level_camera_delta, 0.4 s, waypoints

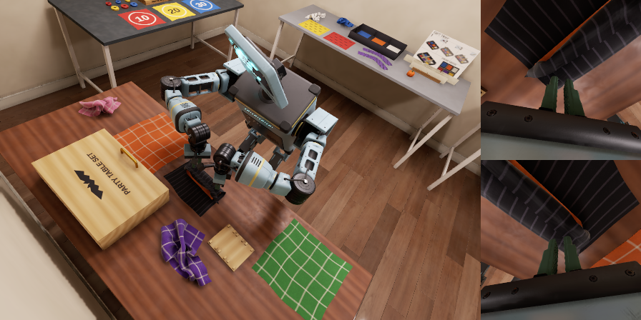R -25 952 725, 0 100 1, -99 0 -17, 12. L 80 951 626, -1 100 0, 11 0 99, 12. Base. Camera 1005, 15 76 63, 98 -19 0

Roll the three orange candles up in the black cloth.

R501499498500448500500 L496499503500552500500
